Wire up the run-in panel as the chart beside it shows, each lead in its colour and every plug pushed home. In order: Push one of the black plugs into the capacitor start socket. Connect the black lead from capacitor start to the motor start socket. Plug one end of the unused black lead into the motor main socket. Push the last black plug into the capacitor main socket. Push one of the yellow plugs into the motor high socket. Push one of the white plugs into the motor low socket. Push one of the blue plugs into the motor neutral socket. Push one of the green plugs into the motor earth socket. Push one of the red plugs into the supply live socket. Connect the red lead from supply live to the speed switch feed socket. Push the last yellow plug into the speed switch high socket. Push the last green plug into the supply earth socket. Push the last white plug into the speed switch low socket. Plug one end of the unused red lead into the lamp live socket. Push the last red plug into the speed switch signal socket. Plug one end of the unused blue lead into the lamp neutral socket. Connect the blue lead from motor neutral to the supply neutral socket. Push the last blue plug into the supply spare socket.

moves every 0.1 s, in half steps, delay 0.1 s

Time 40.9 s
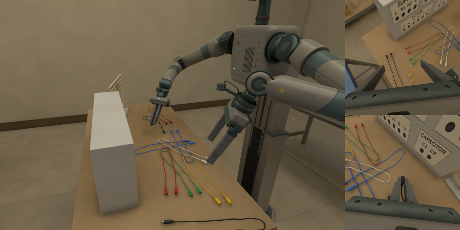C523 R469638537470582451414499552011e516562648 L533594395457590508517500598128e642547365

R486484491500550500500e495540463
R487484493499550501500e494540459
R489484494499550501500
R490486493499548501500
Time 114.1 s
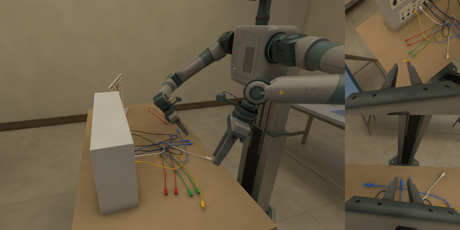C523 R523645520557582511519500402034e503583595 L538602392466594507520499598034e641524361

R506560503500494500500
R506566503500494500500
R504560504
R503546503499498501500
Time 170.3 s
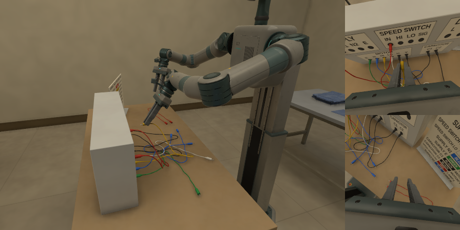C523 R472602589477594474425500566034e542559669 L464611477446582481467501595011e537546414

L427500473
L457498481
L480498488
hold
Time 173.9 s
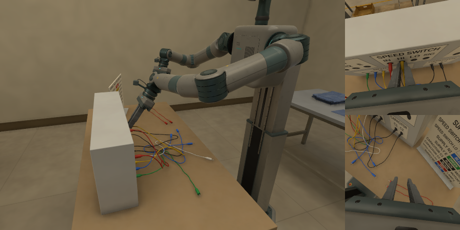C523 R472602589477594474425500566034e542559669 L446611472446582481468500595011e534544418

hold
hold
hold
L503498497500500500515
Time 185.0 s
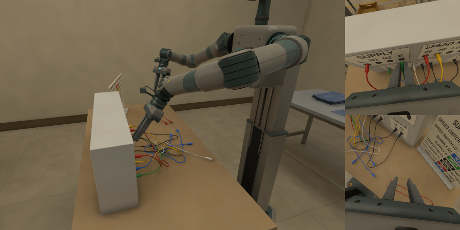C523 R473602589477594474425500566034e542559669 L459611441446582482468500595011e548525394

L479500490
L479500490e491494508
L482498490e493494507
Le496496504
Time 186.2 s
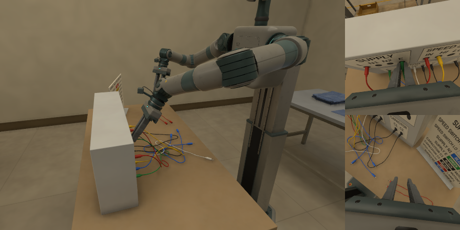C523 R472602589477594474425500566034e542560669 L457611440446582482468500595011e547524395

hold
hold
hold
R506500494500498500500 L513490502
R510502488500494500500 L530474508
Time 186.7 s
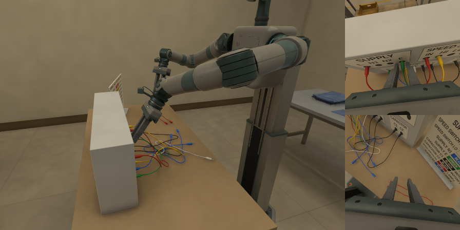C523 R472602589477594474425500566034e542559669 L457611440446582482468500595026e547524394

R515504478499490501500 L560460517
R518504472499486501500 L590458528e523478475
R527510458499480501500 L615462528500502500500e532476467
R538516439497470503500 L628466519501504499500e543478459
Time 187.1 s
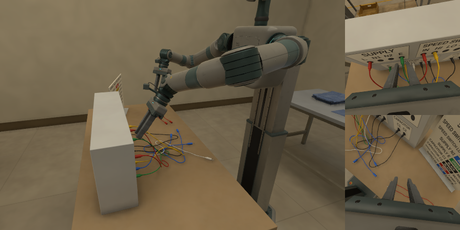C523 R474603586478594473422500563034e541561668 L464607443446582482468500595026e550522392

R550524419497462503500 L632474496502508496500e562480444
R558526407496456504500 L627482465503514492500e588482427
R562528400494452503500 L619490436503520489508e614476417
R563528398494452503500 L612496415502524487500e632472413
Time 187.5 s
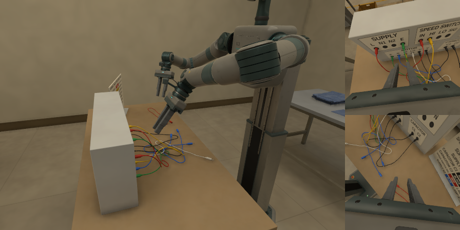C523 R481607575483593467412500547034e539566664 L484602444446583485472500596026e559519383

R565528400493452501500e477558447 L606500405502526487500
R563528401493452501500e476558443 L603500402503526486500
R565530403493450501500e473562437 L602502401503526486500
R563528401493450501500 L600498402500526486500
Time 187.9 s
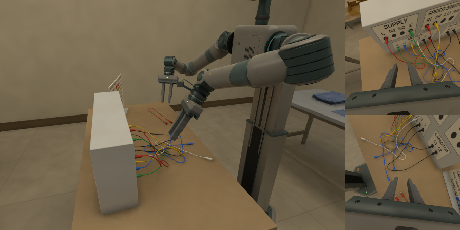C523 R491612558492592461402500522034e536575656 L502602429450586493486500599034e582515369

R565530403493450501500 L600500402500526486500
R566530404494452500500 L600500402500526486500
R566530404494452500500 L599500401500526486500
R565530405493452498500 L599500401499526487500
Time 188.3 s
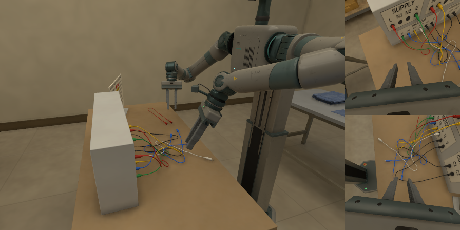C523 R501617542503590457400500494034e532584645 L518602413457590500501500600034e609513361

R565530405493452498500 L593500409499524487500
R563530407493450498500e477546409 L580498421499522490500
R565528408493450498500 L562498441497516491500
R565530408494452497500 L542498460499512493500
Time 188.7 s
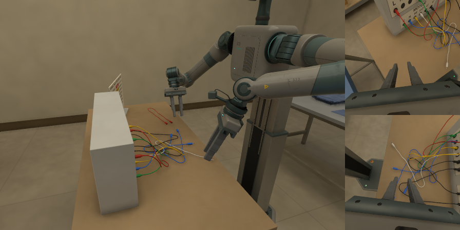C523 R511622526516589456406500467034e528591631 L533602397463593506515500599034e632515360

R565530408494452497500 L526500478
R563530410494452497500
R563528410494452497500 L506498497
R564528411493452496500
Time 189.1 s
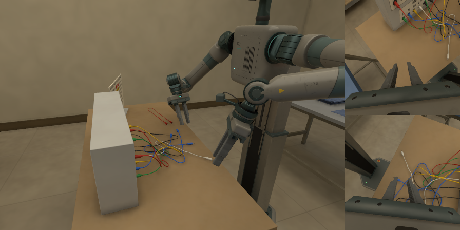C523 R521627511529587460419500442034e524597615 L538602392466594507520499598034e638516361

R564528411494452494500
R563528412496452496500e489518384
R563528412496452496500
R563528412496452496500
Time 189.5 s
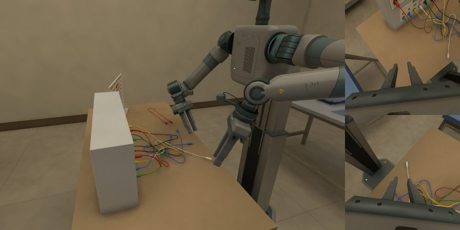C523 R531633496542585467437501422034e521600598 L538602391466594507520500598034e639516361

R563532415496452496500
R563536415496452496500
R561542428497460497500
R554546449497474497500
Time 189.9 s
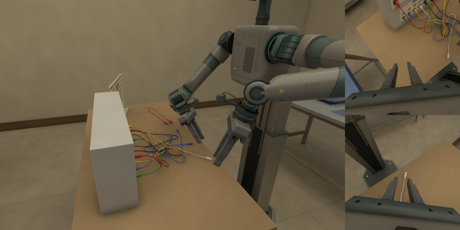C523 R541638481552583479461501408034e520601578 L538602391466594507520500598034e639516361

R540540473
R523526489
hold
hold
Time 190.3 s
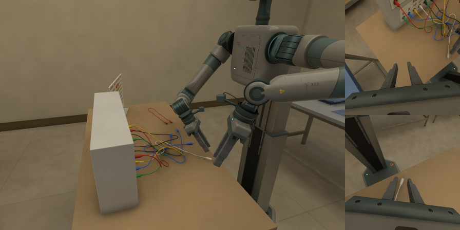C523 R548645475555582484472500404034e523603569 L538602391466594507520500598034e638516361

hold
hold
hold
hold
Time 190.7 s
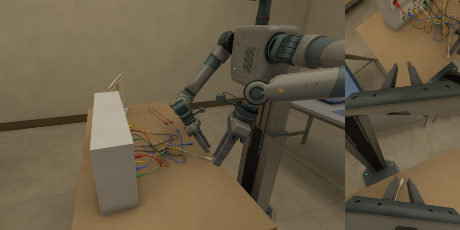C523 R549645474555582484472500404034e523603569 L538602391466594507520500598034e638516361

R500498506 L501496507
R500498506
hold
hold
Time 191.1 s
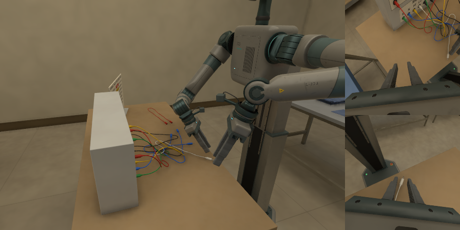C523 R549645475555582484472500404034e523603569 L538602392466594507520500598034e638516361

hold
R504506502500506500496
R506518503500512500500
R510532502500522500500
R510544502500530500500
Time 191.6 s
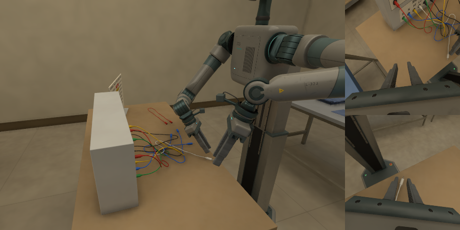C523 R549647474555582482468500405030e524604570 L538602392466594507520500598034e638516361

R510550502500530500500
R508550500499526501500
R506544500499518501500
R504536502
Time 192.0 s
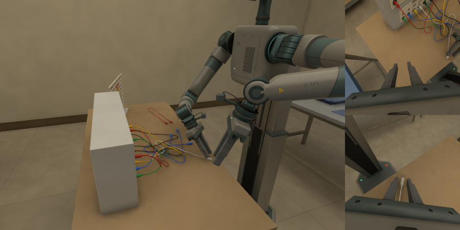C523 R550655474551582474454500411030e529608575 L538602392466594507520500598034e638516361

R501524501
hold
hold
R500500503500500500470
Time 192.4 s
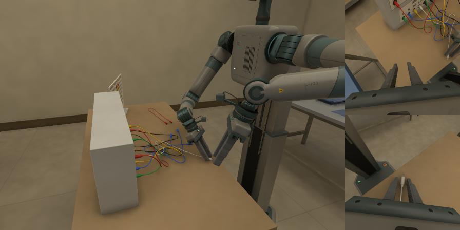C523 R551659474550582472451500413030e532610577 L538602392466594507520500598034e638516361

hold
hold
hold
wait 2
R501472501
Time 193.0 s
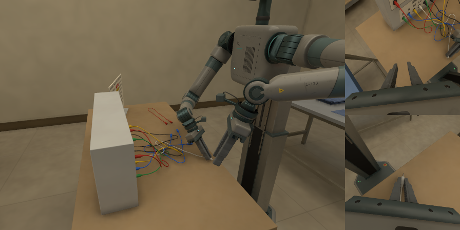C523 R551659474550582472451500413012e532610577 L538602392466594507520500598034e638516361

R499444501500502500500e490494496
R489416503500512500500
R476406506500524500500
R462420509500536500500
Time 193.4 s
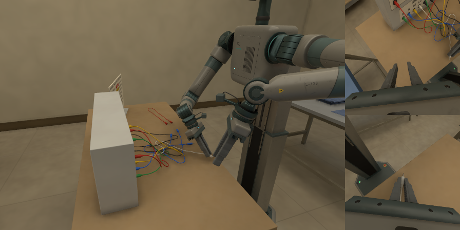C523 R550652474549582471449500414012e530609577 L538602392466594507520500598034e638516361

R453442509500544500500
R449460510500548500500
R446468510500550500500
R445468511500550500500
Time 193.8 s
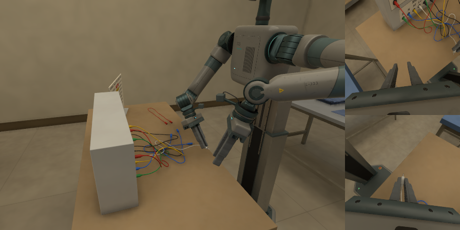C523 R543641475542582461432500427012e530608582 L538602392466594507520500598034e638516361

R445470511500550500500
R443472513500550500500e521512525
R443470513500552500500
R443470513501552501500
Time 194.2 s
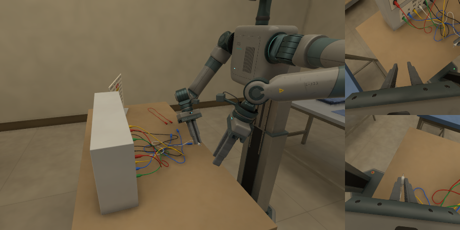C523 R534637477529582451414500449012e532610588 L538602392466594507520500598034e638516361

R444470514501552501500
R442470514501550501500
R440470515500550500500
R442470517500550500500
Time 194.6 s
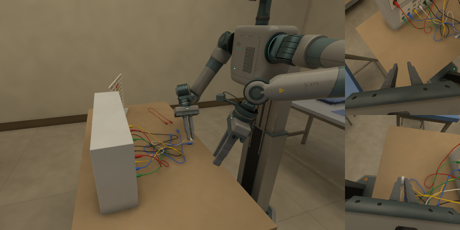C523 R523631479512583445402500480012e535612590 L538602392466594507520500598034e638516361

R442470517499550501500
R443470516500552503500
R444470517501552501500
R444470517501552501500
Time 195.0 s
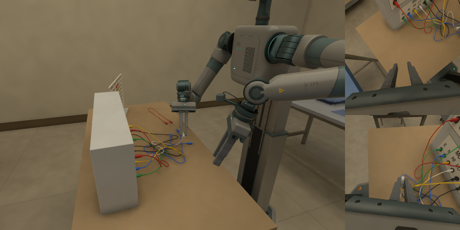C523 R514627481498583444400500504012e537613590 L538602392466594507520500598034e638516361

R443470518500550500500e514508468
R443470518500550500500
R443470521500550500500
R443470521500552500500
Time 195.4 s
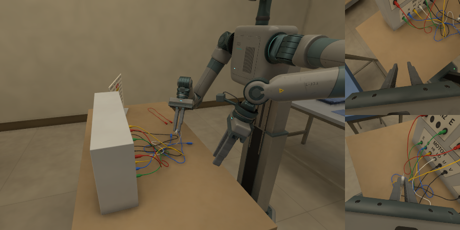C523 R505623483482583447405500533012e540614586 L538602392466594507520500598034e638516361

R443470521501552501500
R443470521501552501500
R444470523501550501500
R444470523500552500500
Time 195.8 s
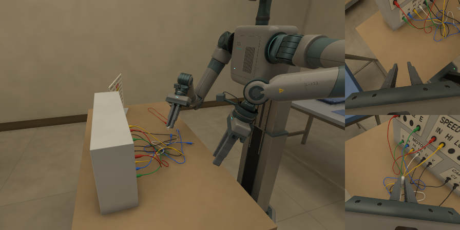C523 R495618486468583455419500558012e540614580 L538602392466594507520500598034e638516361

R446470524500552500500
R447470523500552500500
R444470523500550500500
R433470520500550500500
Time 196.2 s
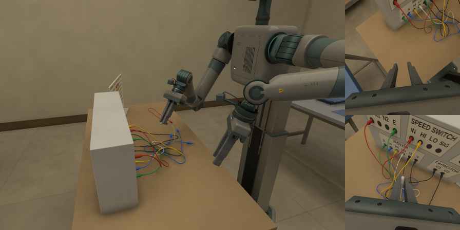C523 R486614490456583466439500579012e539614572 L538602392466594507520500598034e638516361

R419474514501548499500
R400484499503540500500
R389494484501528501500
R382502474
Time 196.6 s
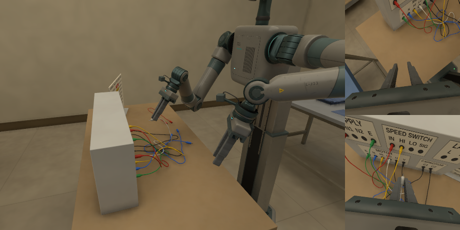C523 R474610491450584479462500592012e535610562 L538602392466594507520500598034e638516361

R386506470499506501500
R402506472
R423502477
R452500485
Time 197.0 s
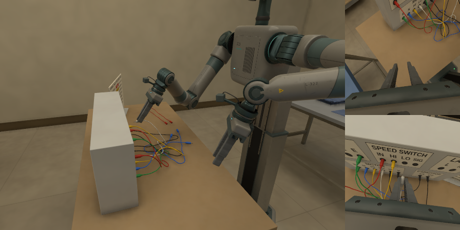C523 R455611487448584484469499595012e527603557 L538602392466594507520500598034e638516361

hold
hold
hold
hold
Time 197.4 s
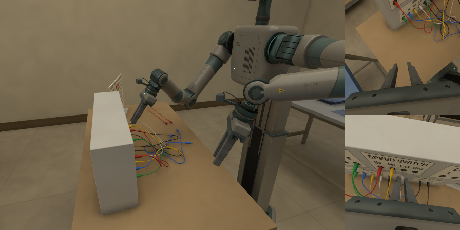C523 R449611484448584483468500595012e524601555 L538602392466594507520500598034e638516361

hold
R496496501
R489496500
R484496498
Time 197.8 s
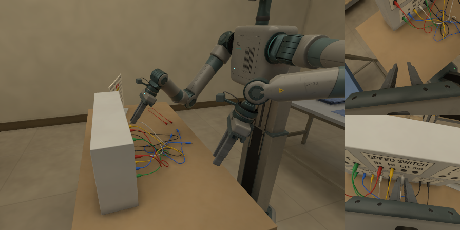C523 R449611484448584483468500595012e524601555 L538602392466594507520500598034e638516361

R484498498
R486498497
R487498498
hold
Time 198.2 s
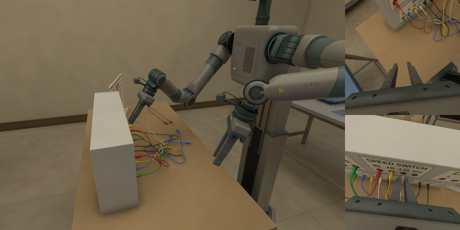C523 R446611484448584483468500595012e523600554 L538602392466594507520500598034e638516361

R494496500
hold
hold
hold
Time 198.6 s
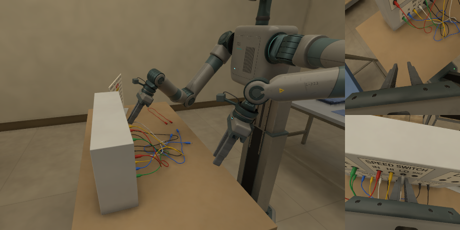C523 R445611483448584483468500595012e522599554 L538602392466594507520500598034e638516361

R490496498
R483496497
R479496495
R476498495
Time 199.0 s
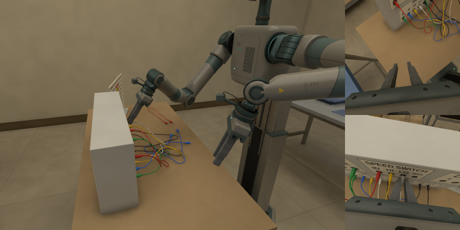C523 R444611483449584483468500595012e522598553 L538602392466594507520500598034e638516361

R477498497
hold
R492496500
R497496503
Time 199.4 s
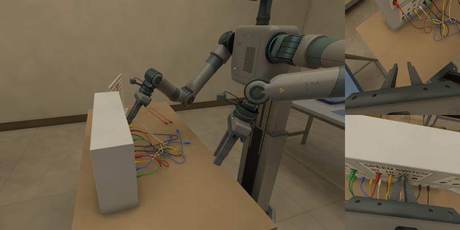C523 R443611483449585483468500595012e521597552 L539602392466594507520500598034e638516361

R500496503
hold
hold
hold
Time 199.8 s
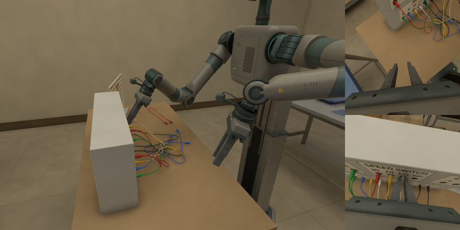C523 R443611483449584483468500595012e521598553 L538602392467594507520500598034e638516361

R503498503500500500500
hold
hold
hold
R503498503500500500515
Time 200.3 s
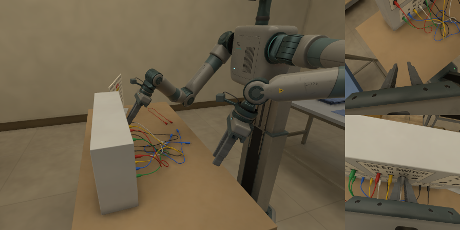C523 R443611483449584483468500595012e521598553 L538602392466594507520500598034e638516361

hold
hold
hold
R503496503
R515484507499500501500
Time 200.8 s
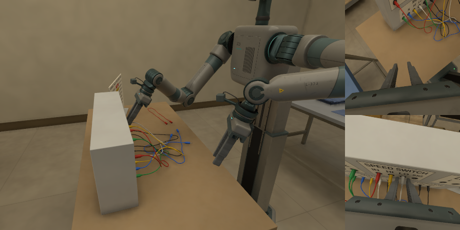C523 R443611483449584483468500595027e521598553 L538602392466594507520500598034e638516361

R534466515
R567458527
R597458538499500501500
R616466552499494501500
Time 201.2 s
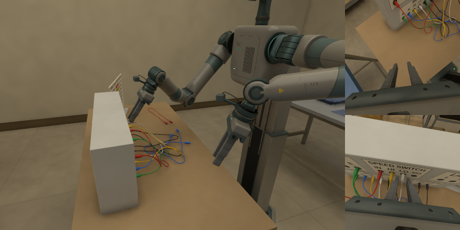C523 R447607484448584483468500595027e523599554 L538602392466594507520500598034e638516361

R619478567500486500500
R597494579500476500500
R568514589501464499507
R542526593501456499500
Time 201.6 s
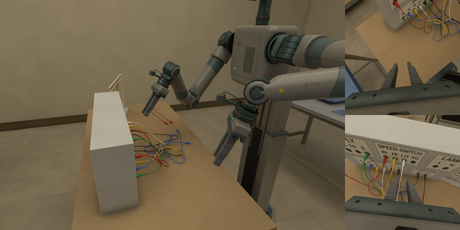C523 R465603493448583478462500592027e530606561 L538602392466594507520499598034e638516361

R526534594500452500500
R520534594500450500500
R519536592500450500500
R520534591499450501500
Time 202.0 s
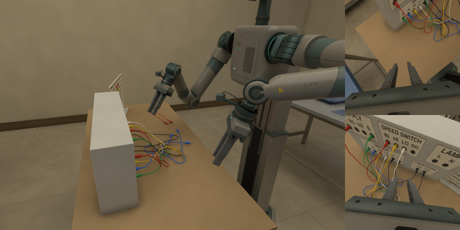C523 R471608508456583466440500580034e534611582 L538602392466594507520500598034e638516361

R520536591499450501500
R519534592499452501500
R519534592499452501500
R520534594497452500500
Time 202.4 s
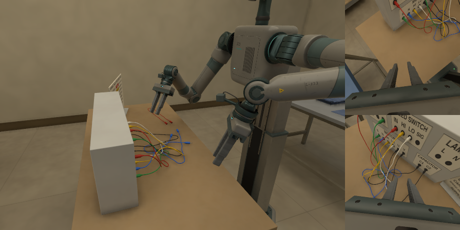C523 R474614522466583455420500560034e538610605 L538602392466594507520500598034e638516361

R520534594497450500500
R520534594497450500500
R519534595499450501500
R519536595500452500500
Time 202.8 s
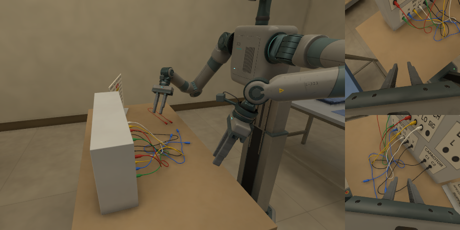C523 R478621539482582446405500532034e544603631 L538602392466594507520500598034e638516361

R519536595500452500500e518456580
R519536595500450500500e515458568
R522536595497450500500
R520534597497450500500
